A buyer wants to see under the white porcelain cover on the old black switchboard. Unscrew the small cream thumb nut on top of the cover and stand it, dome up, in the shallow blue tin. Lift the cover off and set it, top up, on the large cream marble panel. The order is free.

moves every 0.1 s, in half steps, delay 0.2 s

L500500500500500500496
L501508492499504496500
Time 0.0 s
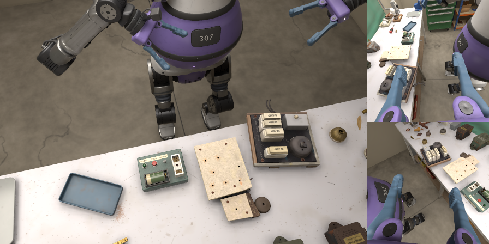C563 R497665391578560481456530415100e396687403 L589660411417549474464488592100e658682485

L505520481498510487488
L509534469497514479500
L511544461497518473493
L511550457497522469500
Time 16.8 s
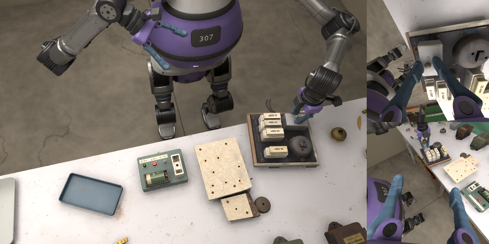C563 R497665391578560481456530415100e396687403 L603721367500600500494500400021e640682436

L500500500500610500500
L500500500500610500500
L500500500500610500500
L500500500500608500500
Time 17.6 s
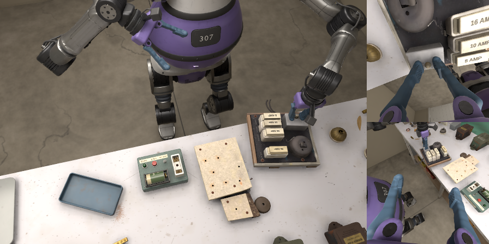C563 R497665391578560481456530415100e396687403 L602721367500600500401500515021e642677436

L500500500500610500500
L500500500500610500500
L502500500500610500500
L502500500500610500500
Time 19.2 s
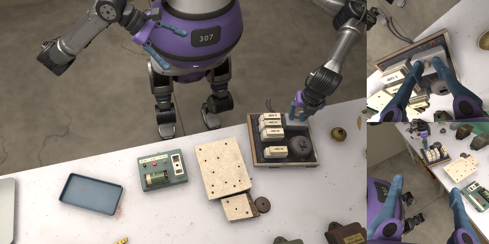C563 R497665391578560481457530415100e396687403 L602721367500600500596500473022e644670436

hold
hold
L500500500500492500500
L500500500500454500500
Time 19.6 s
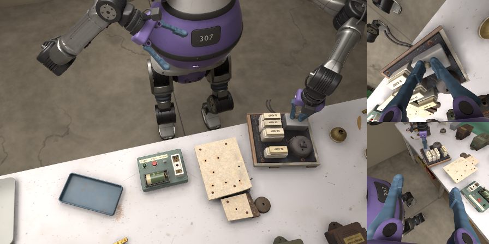C563 R497665391578560481456530415100e396687403 L603722367500600500595500469011e644670436

L500500500500412500500
L500500500500394500500
L500500500500392500500
L500500500500390502500
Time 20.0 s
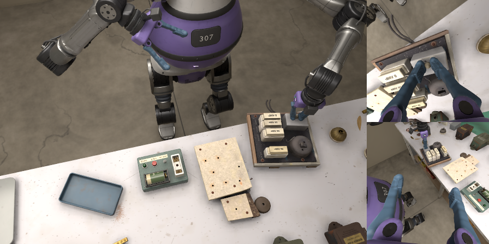C563 R497665391578560481456530415100e396687403 L603722367500600500599500513011e643671436

L500500500500390502500
L500500500500390500500
L500500500500390500500
L500500500500390500500
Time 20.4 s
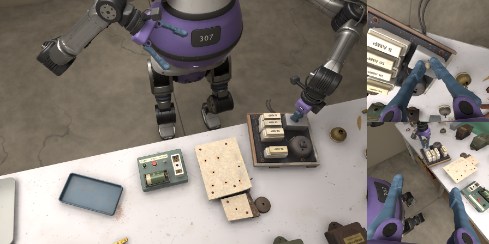C563 R497665391578560481456530415100e396687403 L603721367500600500558500582011e643673436

L500500500500390500500
L500500500500390500500
L500500500500390500500
L500500500498390500500
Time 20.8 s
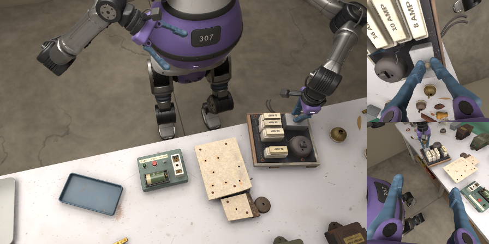C563 R497665391578560481456530415100e396687403 L603721367500600500478500598011e642675436

L500500500498390500500
L500500500500390500500
L500500500500390500500
L500500500498390500500
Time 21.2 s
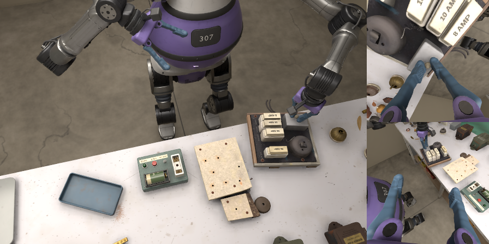C563 R497665391578560481456530415100e396687403 L603721367500600500413500549011e642677436

L500500500498390500500
L500500500500392500500
L500500500500390500500
L500500500500390500500e498504500
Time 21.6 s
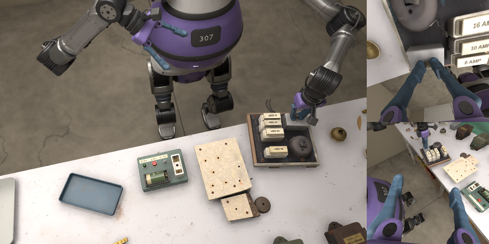C563 R497665391578560481456530415100e396687403 L602721367500600500405500469011e641679436

L500500500500390500500
L500500500500390500500
L500500500500390498500
L500500500500390498500
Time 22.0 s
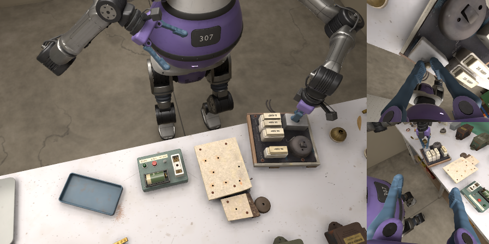C563 R497665391578560481457530415100e396687403 L602721367500600500459500409011e641681437

L500500500500390500500
L500500500500390500500
L500500500500398500500
L500500500500438500500
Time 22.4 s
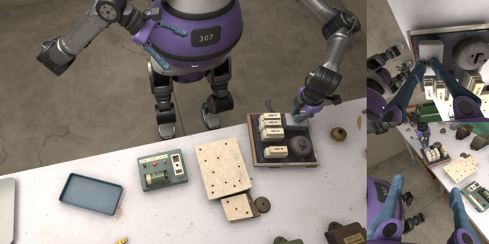C563 R497665391578560481456530415100e396687403 L602721367500600500540500408011e639684436

L500500500502478500500
hold
hold
L500500500500500500510
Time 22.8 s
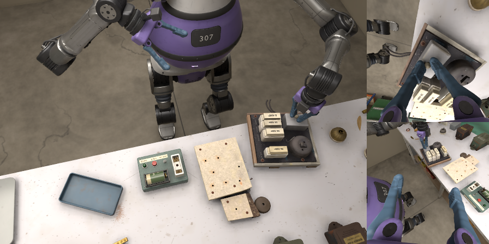C563 R497665391578560481456530415100e396687403 L602721367500600500572500431011e639685436

L500498500500508500500
L500498500500548500500
L500498500500588500500
L500500500500606500500
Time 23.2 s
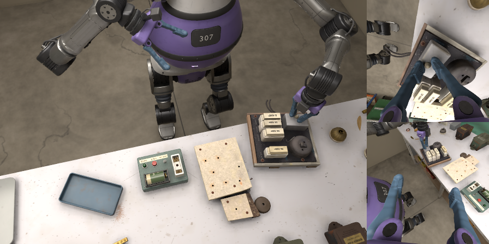C563 R497665391578560481456530415100e396687403 L602721367500600500560500420021e639685436

L502500500500610500500
L500500500500610500500
L500500500500610500500
L500500500500610500500
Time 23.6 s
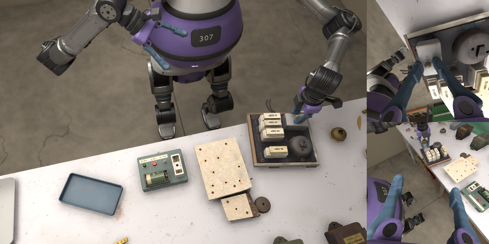C563 R497665391578560481456530415100e396687403 L603721367500600500484500401021e640681436

L500500500500610500500
L500500500500610500500
L500500500500610500500
L500500500500610500500
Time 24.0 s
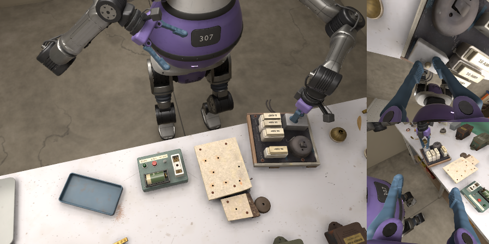C563 R497665391578560481456530415100e396687403 L603721367500600500416500446021e641679436

L500500500500610500500
L500500500502610500500
L500500500502610500500
L500500500500610500500
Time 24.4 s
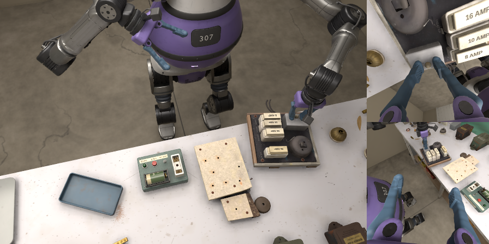C563 R497665391578560481456530415100e396687403 L603721367500600500403500526021e642676436

L500500500500610500500
L500500500500610500500
L500500500500610500500
L500500500500610500500
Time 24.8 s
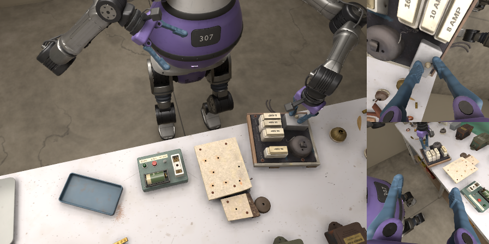C563 R497665391578560481456530415100e396687403 L603721367500600500454500589021e643674436

L500500500500610500500
L500500500500610500500
L500500500500610500500
L500500500502610500500
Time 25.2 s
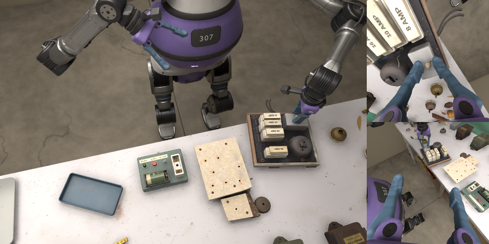C563 R497665391578560481456530415100e396687403 L602721367500600500535500594021e643672436

L500500500502608500500
L500500498500610500500
L502500500500610500500
L500500500500610500500
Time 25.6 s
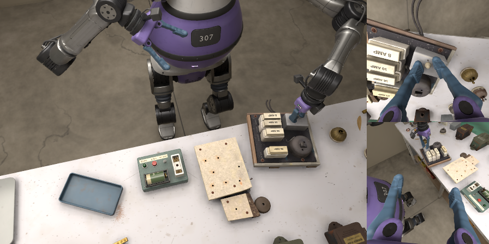C563 R497665391578560481456530415100e396687403 L602721367500600500593500537021e643671436

L500500500500602500500
L500500500500564500500
hold
hold
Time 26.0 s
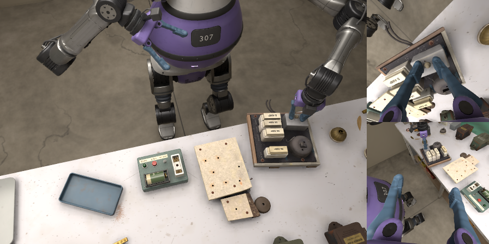C563 R497665391578560481456530415100e396687403 L603721367500600500595500470021e644670436

L500500500500500500478
hold
hold
hold
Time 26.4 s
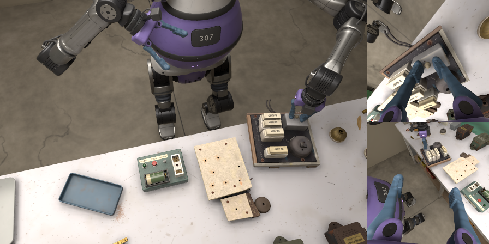C563 R497665391578560481456530415100e396687403 L603721367500600500595500468013e644670436

L500500500500492500500
L500500500500454500500
L500500500500412500500
L500500500500394500500
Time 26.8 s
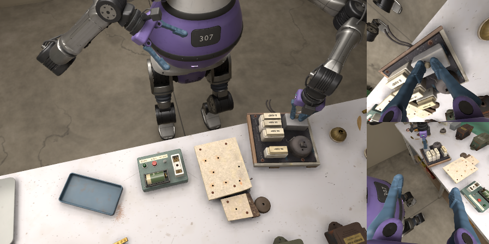C563 R497665391578560481456530415100e396687403 L603721367500600500598500482012e644670436

L500500500500390500500
L500500500500390500500
L500500500500390502500
L500500500498390502500
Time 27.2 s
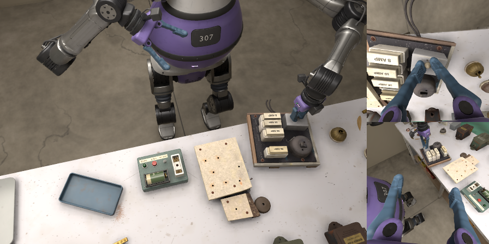C563 R497665391578560481456530415100e396687403 L603721367501600500580499560012e643671436

L500500500500390500500
L500500500500390500500
L500500500500390500500
L500500500500390500500
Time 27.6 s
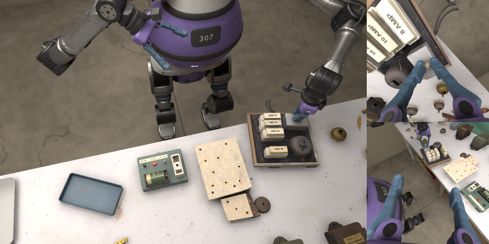C563 R497665391578560481456530415100e396687403 L603721367500600500509500600012e643673436

L500500500500392500500
L500500500498390500500
L500500500500390500500
L500500500500390500500
